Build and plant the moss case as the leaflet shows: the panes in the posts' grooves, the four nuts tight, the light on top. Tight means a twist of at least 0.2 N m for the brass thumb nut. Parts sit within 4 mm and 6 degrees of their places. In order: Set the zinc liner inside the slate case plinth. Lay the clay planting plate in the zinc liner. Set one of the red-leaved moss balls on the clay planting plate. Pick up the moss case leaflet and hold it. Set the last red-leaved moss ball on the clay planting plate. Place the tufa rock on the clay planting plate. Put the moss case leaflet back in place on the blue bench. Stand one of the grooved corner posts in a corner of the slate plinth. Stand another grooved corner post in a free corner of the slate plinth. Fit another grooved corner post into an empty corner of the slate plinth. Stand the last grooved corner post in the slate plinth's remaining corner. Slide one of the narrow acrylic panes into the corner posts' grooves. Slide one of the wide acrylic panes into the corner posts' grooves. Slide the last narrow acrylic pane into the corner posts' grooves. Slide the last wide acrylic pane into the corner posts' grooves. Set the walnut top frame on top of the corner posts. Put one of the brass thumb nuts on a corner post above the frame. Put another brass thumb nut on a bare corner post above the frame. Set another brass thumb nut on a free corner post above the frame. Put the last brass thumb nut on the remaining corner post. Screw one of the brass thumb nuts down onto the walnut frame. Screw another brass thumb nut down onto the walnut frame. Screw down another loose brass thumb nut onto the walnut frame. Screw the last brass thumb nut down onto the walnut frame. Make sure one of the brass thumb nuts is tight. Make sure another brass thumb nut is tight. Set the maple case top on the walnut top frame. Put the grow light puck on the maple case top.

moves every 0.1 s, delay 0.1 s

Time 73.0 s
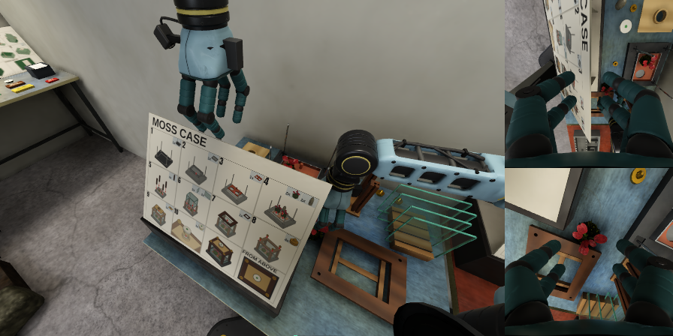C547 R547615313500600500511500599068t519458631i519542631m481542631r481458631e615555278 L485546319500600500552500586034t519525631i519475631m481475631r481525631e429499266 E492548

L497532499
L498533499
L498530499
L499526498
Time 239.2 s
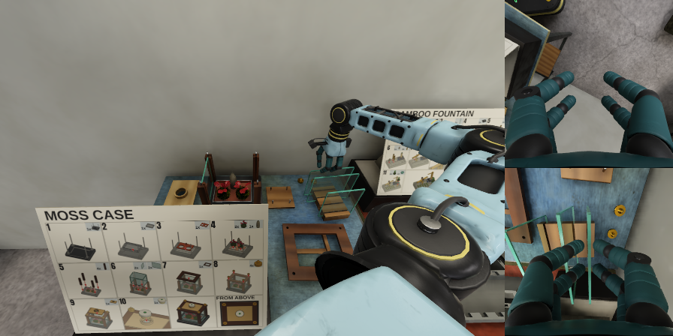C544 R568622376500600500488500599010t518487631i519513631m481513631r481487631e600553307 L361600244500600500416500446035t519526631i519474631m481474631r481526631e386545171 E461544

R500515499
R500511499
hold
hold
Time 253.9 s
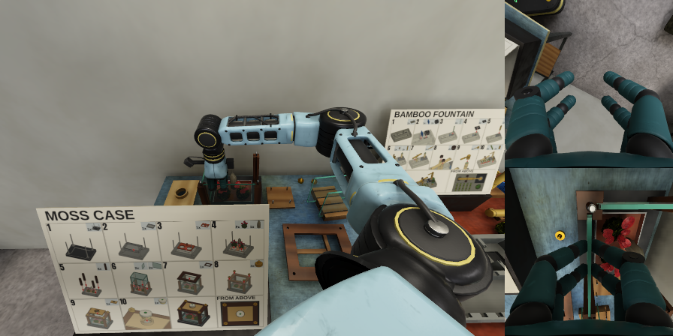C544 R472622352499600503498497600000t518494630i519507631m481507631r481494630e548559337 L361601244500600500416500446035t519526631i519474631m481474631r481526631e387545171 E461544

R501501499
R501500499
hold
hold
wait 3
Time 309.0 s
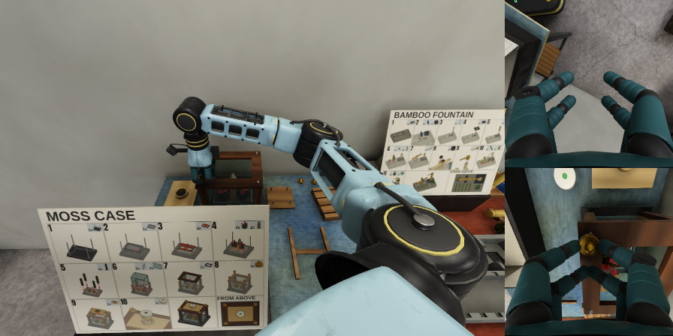C544 R462611352500600500499500600018t518484630i519518631m481505626r481495626e537567336 L361601244500600500416500446035t519526631i519474631m481474631r481526631e387545171 E461544

R499505501
R499506500
R500506499
R501505499
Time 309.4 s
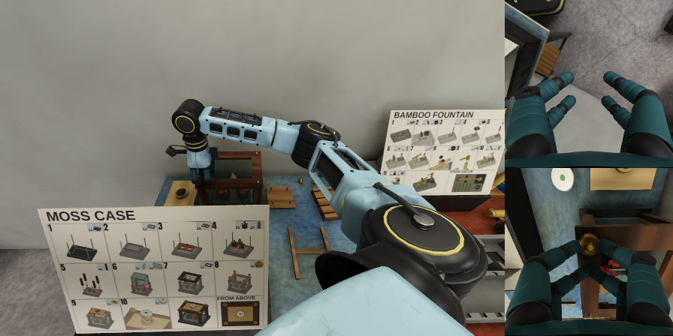C544 R461613352500600500499500600018t518484630i519518631m481505626r481495626e536567336 L362601244500600500416500446035t519526631i519474631m481474631r481526631e387545171 E461544

R502503500
hold
hold
R502503499499507500500
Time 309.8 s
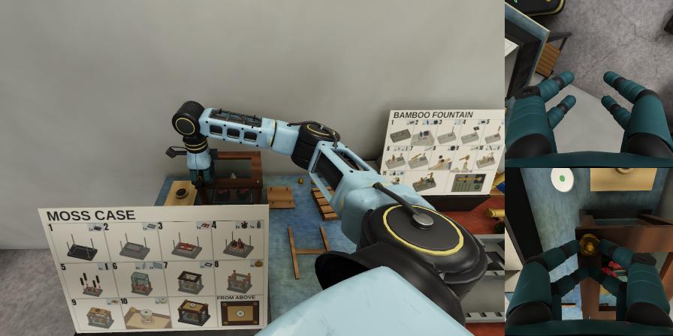C544 R461613353500600501499499600018t518484630i519518631m481505626r481495626e536568337 L361601244500600500416500446035t519526631i519474631m481474631r481526631e387545171 E461544

R501503497499516500500
R501503495499532500500
R499503493500546500500
R497503491499560500500t500524489i500462476e496506498
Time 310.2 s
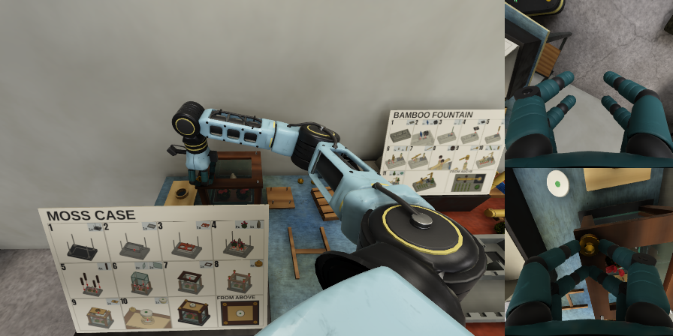C544 R461614352499600501520500598018t518484630i519518631m481505626r481495626e536568336 L361601244500600500416500446035t519526631i519474631m481474631r481526631e387545172 E461544

R496503491499566500500e494505498
R496503492499558500500e493505498
R496503495499545500500e495504498
R498503497499527500500
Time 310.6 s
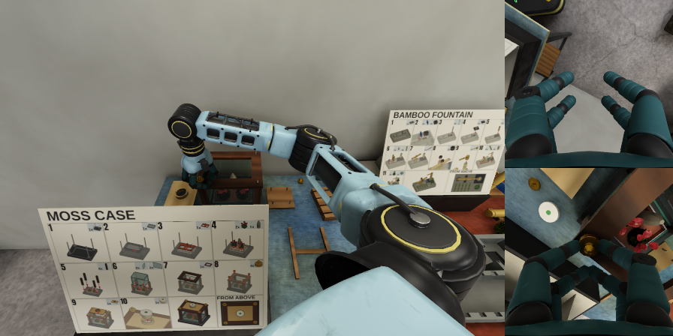C544 R459614349500600501576500565018t518483630i519518630m481505626r481495626e535570336 L361601244500600500416500446035t519526631i519474631m481474631r481526631e387545172 E461544

hold
hold
hold
hold
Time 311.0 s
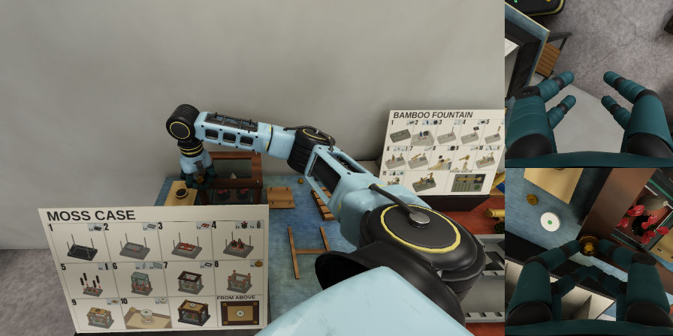C544 R459614349499600501586500551018t518483630i519518630m481505626r481495626e534570336 L361601244500600500416500446035t519526631i519474631m481474631r481526631e387545172 E461544

R501500500500500500500
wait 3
R501500500500500500500
hold
Rm500478485r500522485
Rm500479485r500521485
Rt500523490i500464478m500480487r500520487
Rt500511496i500481492m500492494r500508494
Rt500499500i500501500m500503500r500497500
Rt500498500i500502500m500506500r500494500
Rt500496500i500504500m500507501r500493501
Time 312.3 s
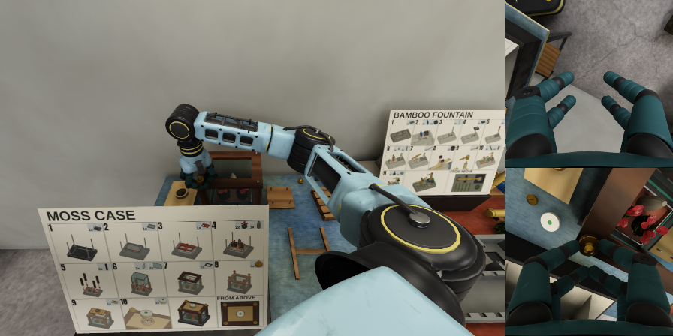C544 R459613349500600501586500551022t518482630i519519631m481507626r481493626e534570336 L361601244500600500416500446035t519526631i519474631m481474631r481526631e387545171 E461544

Rt500495500i500505500m500512503r500489503
Rt500494500i500505500m500513503r500488503
Rt500498500i500502500m500511503r500489503
R502499499t500500501m500507503r500493503
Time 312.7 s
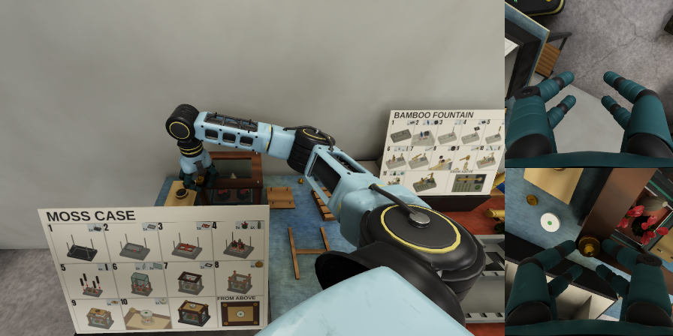C544 R459614348500600501586500551033t518476630i519524631m481519628r481481628e534570335 L362601244500600500416500446035t519526631i519474631m481474631r481526631e387545171 E461544

Rm500504502r500496502
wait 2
R501498500t500498499i500501500m500502500r500498500
R501489499499501500500i500502500
R503478499499500500500t500498500
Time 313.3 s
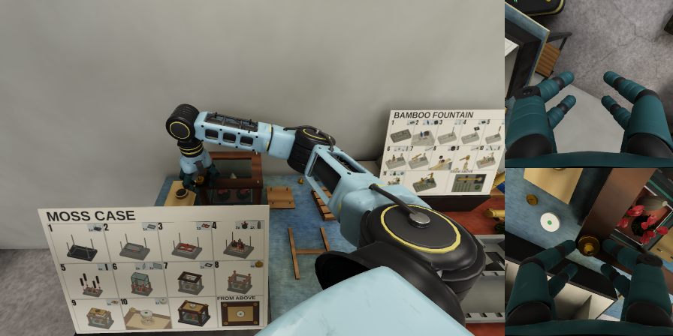C544 R459614348500600501586500551032t518476631i519525631m481524631r481476631e534570335 L361601244500600500416500446035t519526631i519474631m481474631r481526631e387545171 E461544

R510466502499495500500
R521463507500488500500
R539477516500477500500
R557498524500467499500
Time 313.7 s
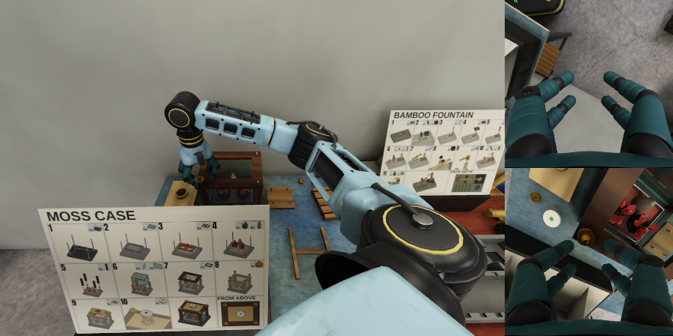C544 R461605349500600500584500555036t518474631i519526631m481526631r481474631e535567336 L362601244500600500416500446035t519526631i519474631m481474631r481526631e387545171 E461544

R570514530500459499500
R576519532500455499500
R579517533500453499500
R579512533500452499500e561490485
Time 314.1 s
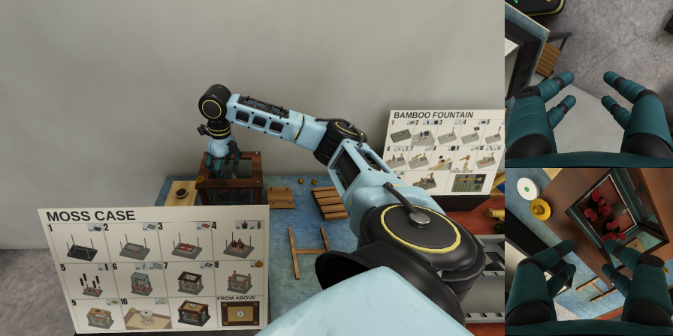C544 R481606358500600500555500584036t518474631i519526631m481526631r481474631e553567336 L361601244500600500416500446035t519526631i519474631m481474631r481526631e387545171 E461544

R579508533500452499500e555486483
R579506533500452499500
R579508532500452499500
R578513532500452499500
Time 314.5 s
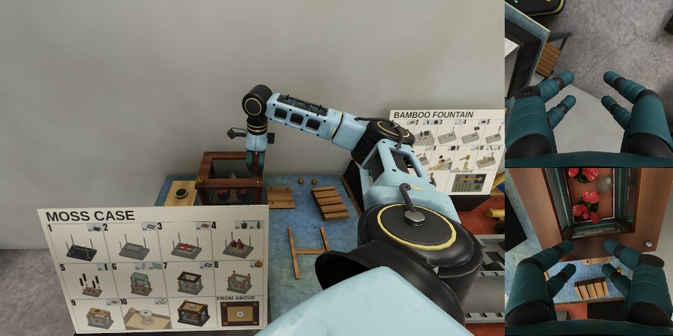C544 R506610369499600500505500600036t518474631i519526631m481526631r481474631e572563331 L361601244500600500416500446035t519526631i519474631m481474631r481526631e387545171 E461544

R575522531500453499500
R573530531500455499500
R569539529501457499500
R565545527501460499500
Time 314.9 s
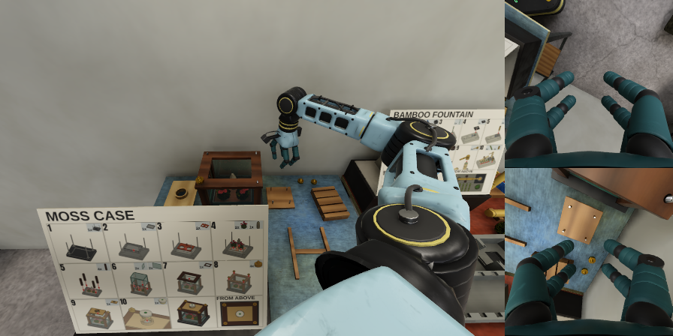C544 R530616379499600499454500589036t518474631i519526631m481526631r481474631e583560324 L361601244500600500416500446035t519526631i519474631m481474631r481526631e386545171 E461544

R556553523501466499500
R545557518501472499500
R529554511501482499500
R515544505501490500500
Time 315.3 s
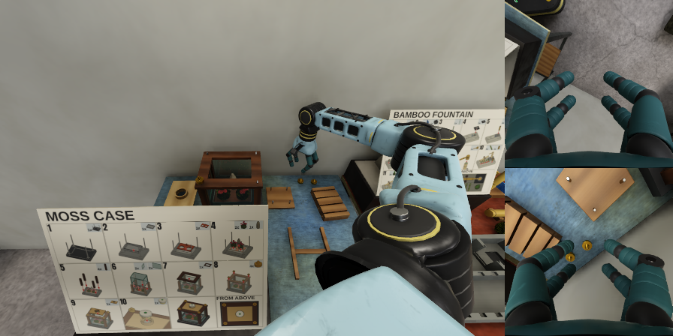C544 R549632388500600500423500564036t518474631i519526631m481526631r481474631e586561322 L361601244500600500416500446035t519526631i519474631m481474631r481526631e386545171 E461544

R505528501
R500514499
hold
hold
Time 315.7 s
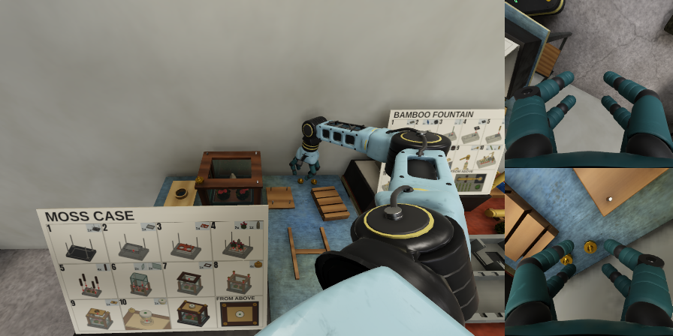C544 R553643389500600500418500557036t518474631i519526631m481526631r481474631e584564323 L361601244500600500416500446035t519526631i519474631m481474631r481526631e386545171 E461544

R500500499
R500500499
R499506499
R498518499500500499500
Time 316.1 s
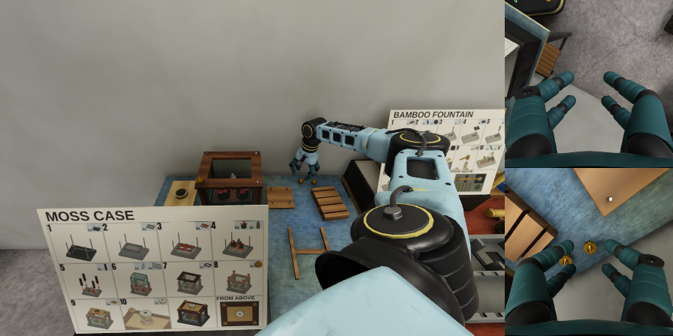C544 R553644389500600500418500557036t518474631i519526631m481526631r481474631e584564323 L361601244500600500416500446035t519526631i519474631m481474631r481526631e386545171 E461544

R497528499
R498534499
R499533499
R500530499500500500500e487512506
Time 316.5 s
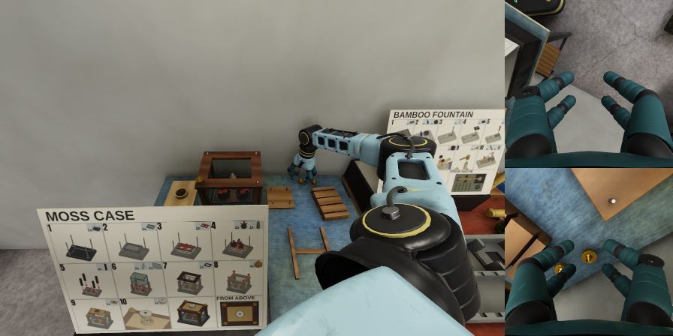C544 R552653389501600500418500557036t518474631i519526631m481526631r481474631e581568324 L361601244500600500416500446035t519526631i519474631m481474631r481526631e386545171 E461544

R500522499
R500513499
hold
R501501499
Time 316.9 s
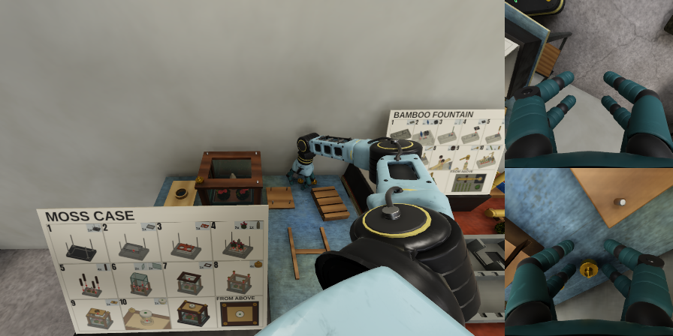C544 R552660389500600500418501557036t518474631i519526631m481526631r481474631e578571325 L361601244500600500416500446035t519526631i519474631m481474631r481526631e386545171 E461544

hold
hold
Rm500494502r500506502
Rm500490499r500510499
Rm500489498r500511498
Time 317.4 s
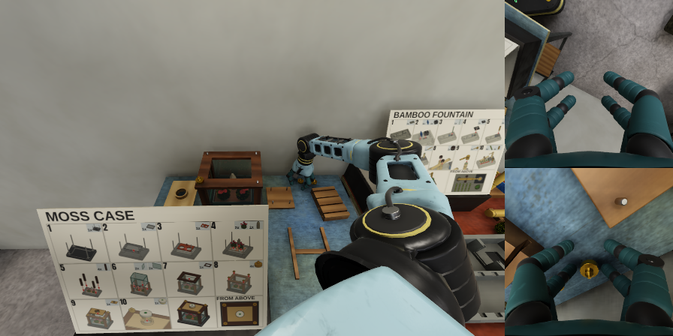C544 R552660389500600500418500557036t518474631i519526631m481524632r481476632e578571325 L361601244500600500416500446035t519526631i519474631m481474631r481526631e386545171 E461544

Rm500488497r500512497
Rm500487497r500512497
Rm500487496r500513496
hold
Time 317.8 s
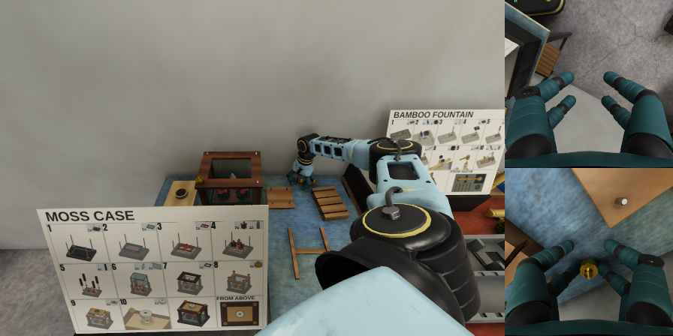C544 R552660389500600500418500557036t518474631i519526631m481519631r481481631e578571325 L361601244500600500416500446035t519526631i519474631m481474631r481526631e386545171 E461544

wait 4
R499499499
hold
hold
hold
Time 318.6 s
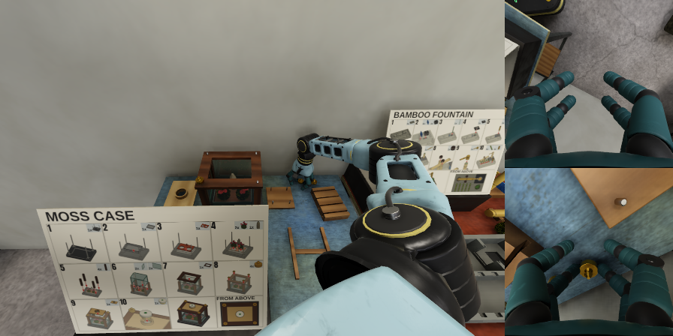C544 R552660389500600500418500557036t518474631i519526631m481519631r481481631e578571325 L361601244500600500416500446035t519526631i519474631m481474631r481526631e386545171 E461544

hold
R500487498500499500500
R498473498
R491456498500496500500
R481445498500493500500
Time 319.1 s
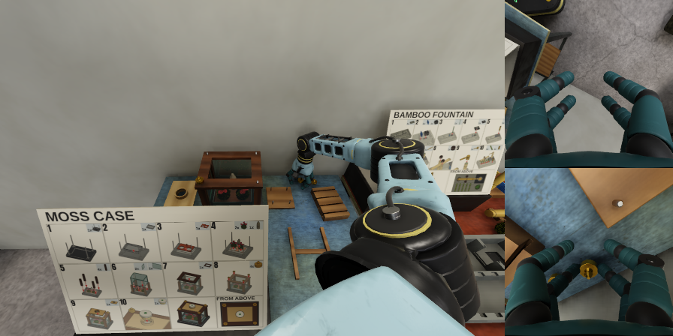C544 R552657389501600500417501556036t518474631i519526631m481519631r481481631e579569325 L361601244500600500416500446035t519526631i519474631m481474631r481526631e386545171 E461544

R470440497500488500500
R462439497500485500500
R456440497500483500500
R453441497500482500500
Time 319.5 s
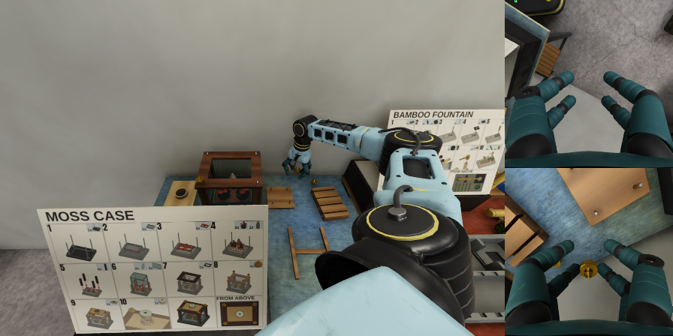C544 R544639389501600500412500547036t518474631i519526631m481519631r481481631e581564325 L361601244500600500416500446035t519526631i519474631m481474631r481526631e386545171 E461544

R451442496500481500500
R451443496500481500500
R449445495500480501500
R449448495500480500500e467493517
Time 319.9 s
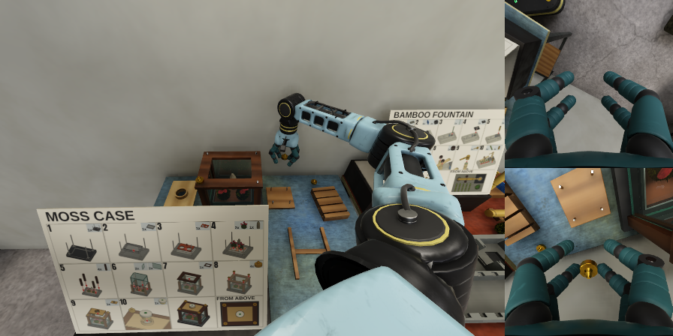C544 R528620388501600500404500528036t518474631i519526631m481519631r481481631e577563328 L361601244500600500416500446035t519526631i519474631m481474631r481526631e386545171 E461544

R448457496500480500500
R452470496500481500500
R465491497500486500500
R480509498
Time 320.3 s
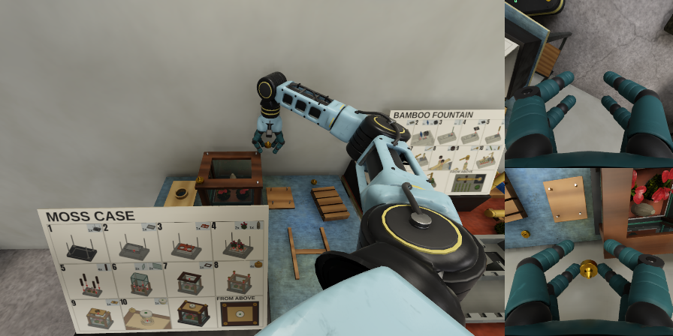C544 R512606387500600500400500506036t518474631i519526631m481519631r481481631e566561333 L361601244500600500416500446035t519526631i519474631m481474631r481526631e387545171 E461544

R493514498
R499511499500499501500
R501504499
hold
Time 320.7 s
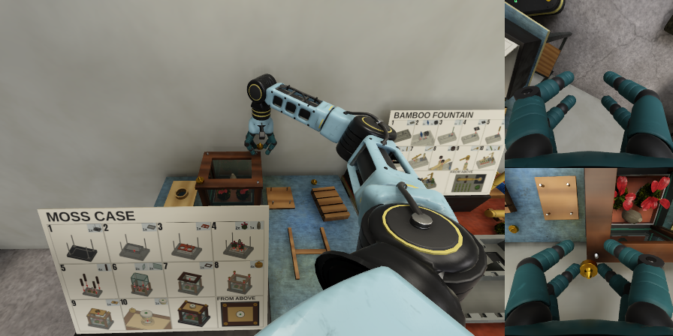C544 R507609386500600500400500499036t518474631i519526631m481519631r481481631e562563334 L361601244500600500416500446035t519526631i519474631m481474631r481526631e387545171 E461544

hold
R500500499
R499501498
R497502497
R495503497500501500500
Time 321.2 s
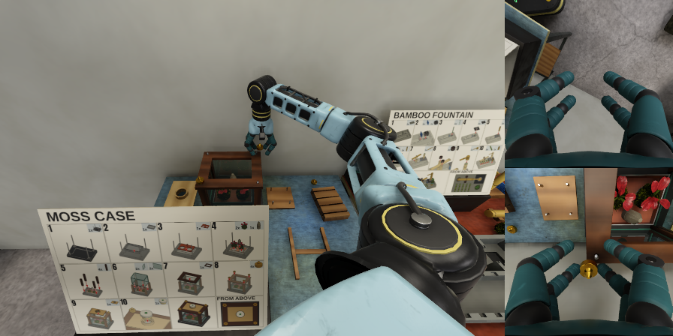C544 R506609386500600500400500499036t518474631i519526631m481519631r481481631e563563334 L361601244500600500416500446035t519526631i519474631m481474631r481526631e387545171 E461544

R495503497
R495503497
R495503497
R496504497
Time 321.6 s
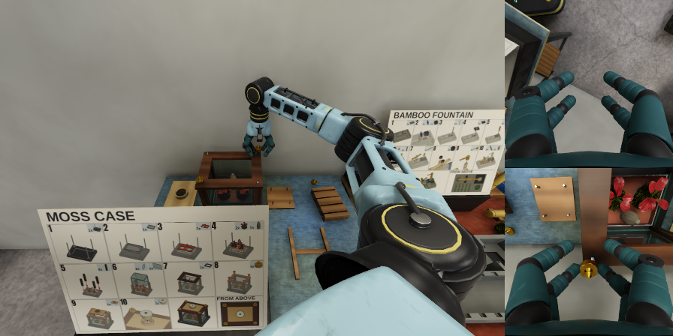C544 R505611386500600500400500500036t518474631i519526631m481519631r481481631e562563334 L361601244500600500416500446035t519526631i519474631m481474631r481526631e387545171 E461544

R497506498
R498507498
R500507499
R500505499
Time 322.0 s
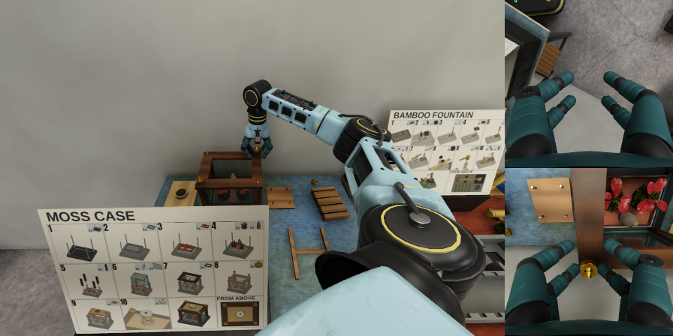C544 R503613385500600500400500499036t518474631i519526631m481519631r481481631e561564335 L361601244500600500416500446035t519526631i519474631m481474631r481526631e387545171 E461544

hold
hold
R499501499500507500500
R498501500500516500500
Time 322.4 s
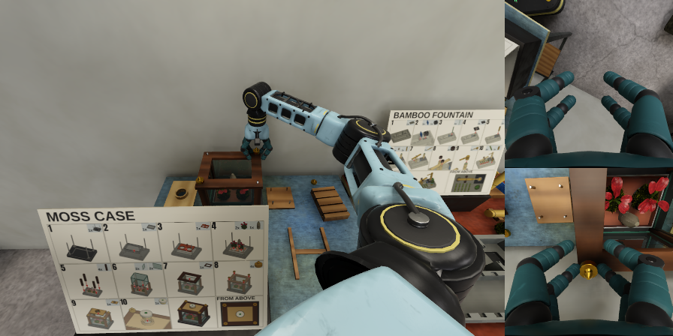C544 R503614385500600500400500500036t518474631i519526631m481518631r481481631e561565335 L361601244500600500416500446035t519526631i519474631m481474631r481526631e387545171 E461544

R495501500500532500500
R493501501500547500500
R492501503500560501500e487501504
R492501505500566501500e487501503
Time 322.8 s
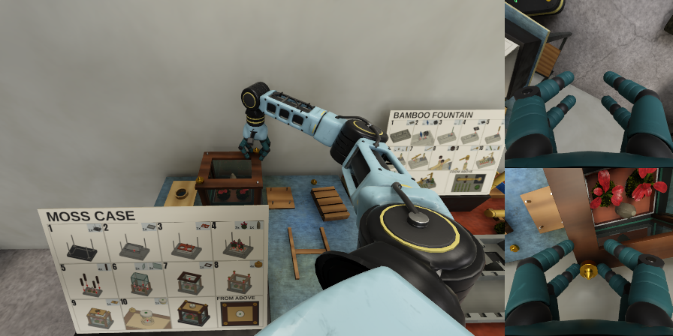C544 R502614386500600500404500528036t518474631i519526631m481518631r481481631e559565335 L361601244500600500416500446035t519526631i519474631m481474631r481526631e387545171 E461544

R493500506500558501500e487500503
R496500505500544501500
R498500503500527501500
hold
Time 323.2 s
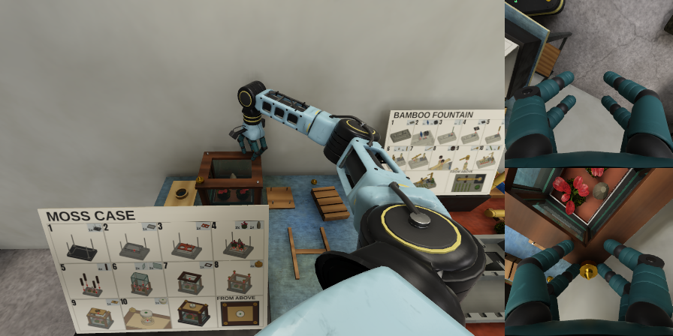C544 R499614388500600500440500580036t518474631i519526631m481518631r481481631e556565336 L361601244500600500416500446035t519526631i519474631m481474631r481526631e387545171 E461544

R500501499500505500500
hold
hold
hold
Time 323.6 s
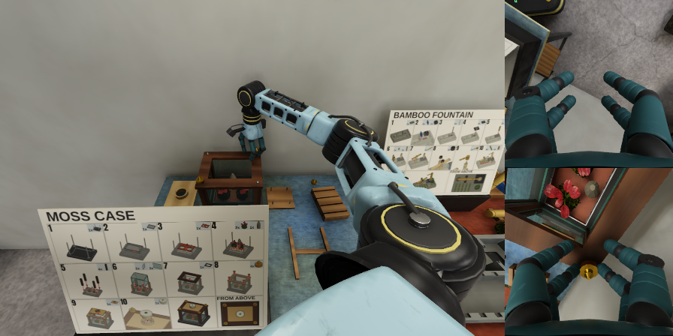C544 R499614388500600500450500587036t518474631i519526631m481518631r481481631e555565336 L361601244500600500416500446035t519526631i519474631m481474631r481526631e387545171 E461544

Rm500494498r500506498
Rm500499500r500499500
Rt500502500i500498500m500501500
Ri500497500m500499500
Rm500499500r500501500
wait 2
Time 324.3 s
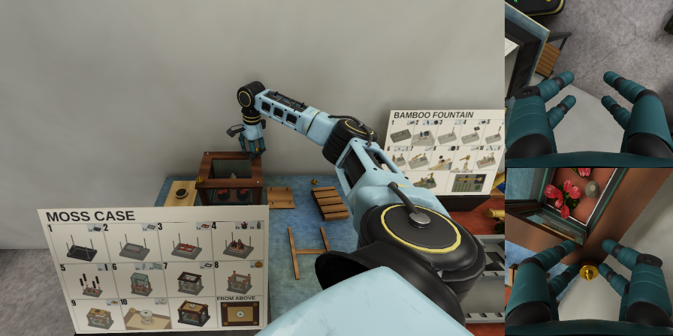C544 R499614388500600500450500587031t518476631i519524631m481520631r481480631e555565336 L361601244500600500416500446035t519526631i519474631m481474631r481526631e387545171 E461544

hold
Rm500498499
R502500500r500502500
Rm500497499
hold
Rr500502499
hold
R501500499m500497499
hold
R501493499t500498500i500502500m500499500r500500499
R501482499
R505469499500498500500
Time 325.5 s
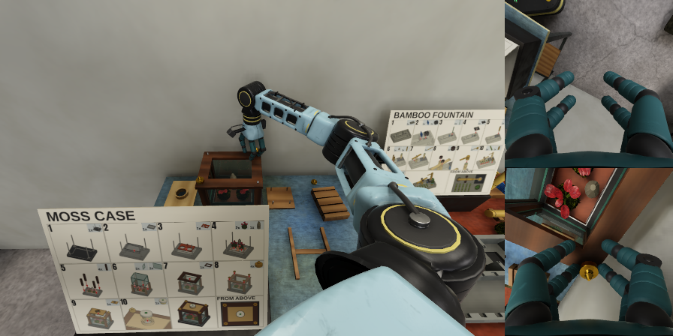C544 R499614388500600500450500587032t518476631i519524631m481520631r481480631e555565336 L361601244500600500416500446035t519526631i519474631m481474631r481526631e387545171 E461544

R513460499500494500500
R529467498500487500500m500506500r500494501
R549489498500477500500
R565510498500469500500i500501500
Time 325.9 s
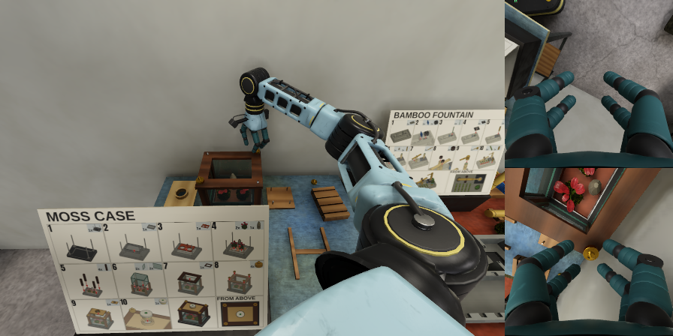C544 R503603388500600500445500583035t518474631i519525631m481520631r481479630e558562336 L362601244500600500416500446035t519526631i519474631m481474631r481526631e387545171 E461544

R575525499500464500500m500503500
R578531499499463499500
R577533498499463499500
R576534498499463499500
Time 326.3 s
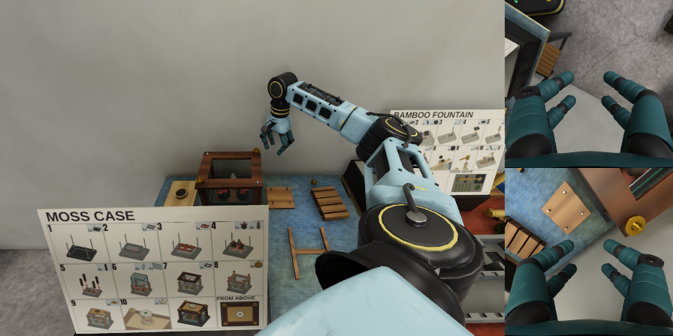C544 R524609388499600500419499558036t518474631i519526631m481526631r481475631e574561329 L361601244500600500416500446035t519526631i519474631m481474631r481526631e386545171 E461544

R575535497500463499500
R575536498500463500500
R575537498500463500500
R569541498500466500500
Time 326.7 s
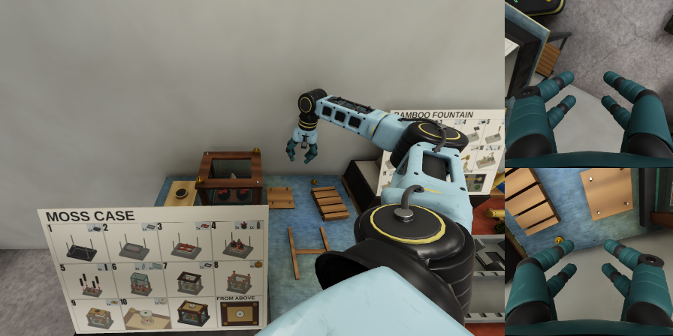C544 R549620388500600500402500520036t518474631i519526631m481526631r481475631e587558321 L361601244500600500416500446035t519526631i519474631m481474631r481526631e386545171 E461544

R558547498501471499500
R542549498501479499500
R525545498
R512533499
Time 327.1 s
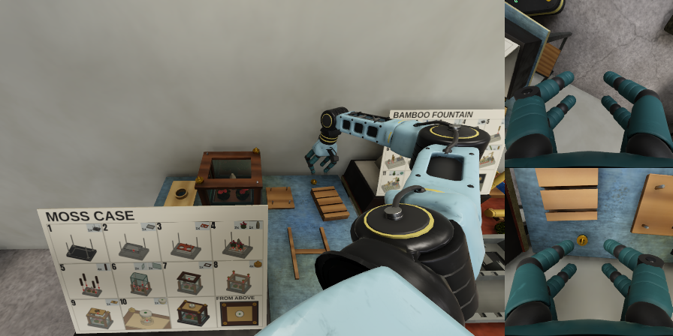C544 R568635387499600500401499486036t518474631i519526631m481526631r481475631e591557318 L361601244500600500416500446035t519526631i519474631m481474631r481526631e386545171 E461544

R504519499
hold
R500502498
hold
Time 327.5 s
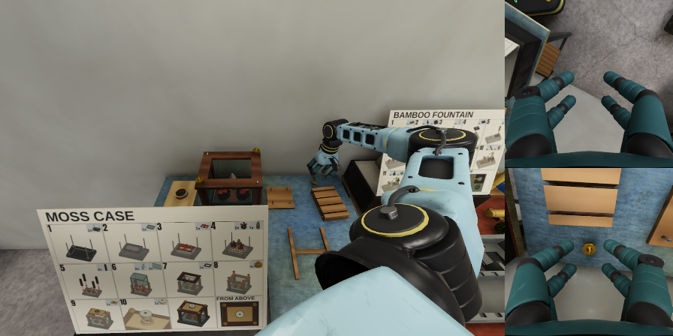C544 R571644387500600500402500482036t518474631i519526631m481526631r481475631e590560318 L361601244500600500416500446035t519526631i519474631m481474631r481526631e386545171 E461544

hold
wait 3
R499498499
hold
hold
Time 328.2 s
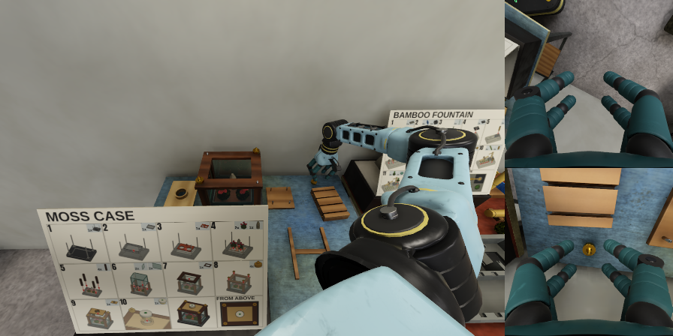C544 R571644387500600500402500482036t518474631i519526631m481526631r481475631e590560319 L361601244500600500416500446035t519526631i519474631m481474631r481526631e386545171 E461544

hold
hold
R501507500500499500500
R501515501
R501522501
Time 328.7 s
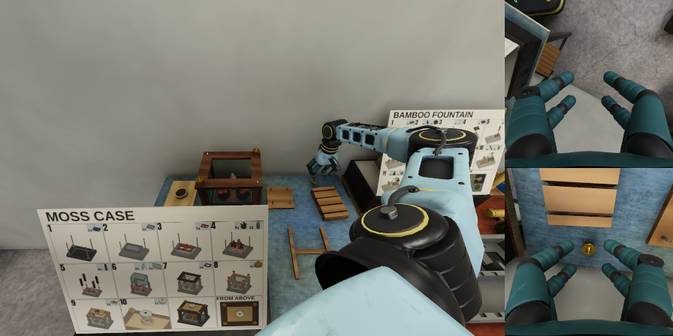C544 R571644387500600500402500482036t518474631i519526631m481526631r481475631e590560319 L361601244500600500416500446035t519526631i519474631m481474631r481526631e386545171 E461544

R500524501
R500524500
R500524499500500500500
R500524499
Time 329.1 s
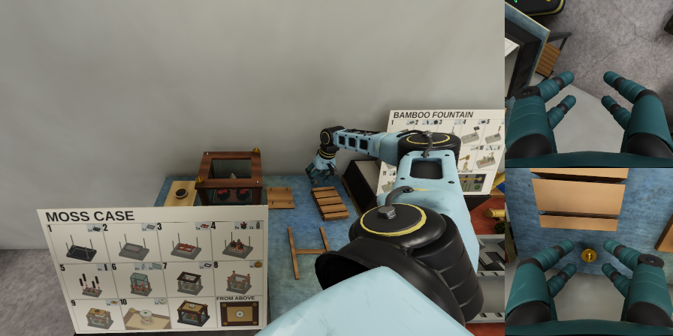C544 R571652388500600500402500481036t518474631i519526631m481526631r481475631e587563320 L361601244500600500416500446035t519526631i519474631m481474631r481526631e386545171 E461544

R500523499
R500516499
R500508499
hold
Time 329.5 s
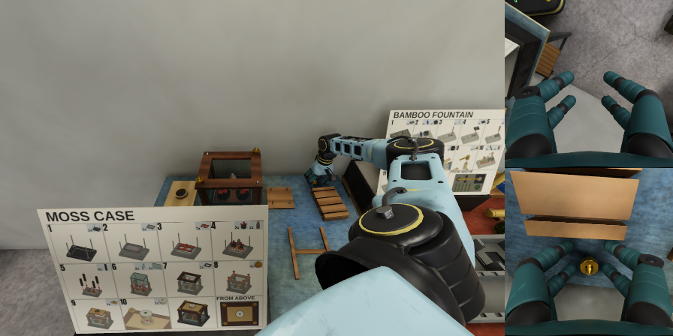C544 R571659388500600499402500481036t518474631i519526631m481526631r481475631e584568322 L361601244500600500416500446035t519526631i519474631m481474631r481526631e386545171 E461544

hold
hold
R501499498
hold
R501499498
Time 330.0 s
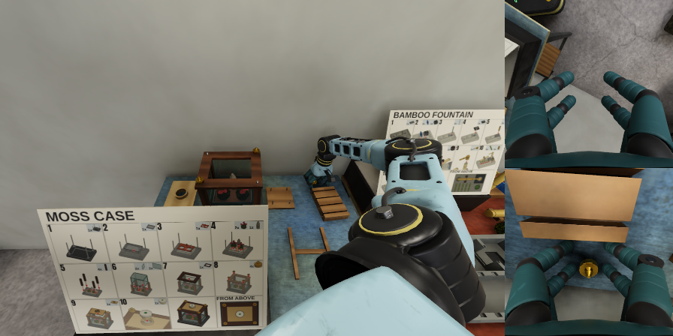C544 R571660388500600500402500481036t518474631i519526631m481526631r481475631e584568322 L361601244500600500416500446035t519526631i519474631m481474631r481526631e386545171 E461544

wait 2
Rm500493501r500506502
Rm500489499r500511499
Rm500488498r500512498
Rm500488497r500513496
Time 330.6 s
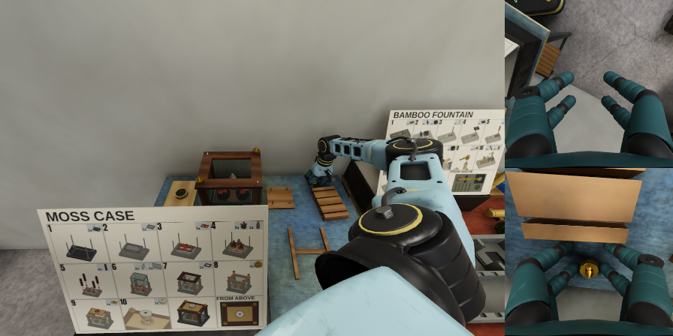C544 R571660388500600500402500481036t518474631i519526631m481521632r481479632e584568322 L361601244500600500416500446035t519526631i519474631m481474631r481526631e386545171 E461544

Rm500487496r500514495
Rm500486495r500514495
hold
hold
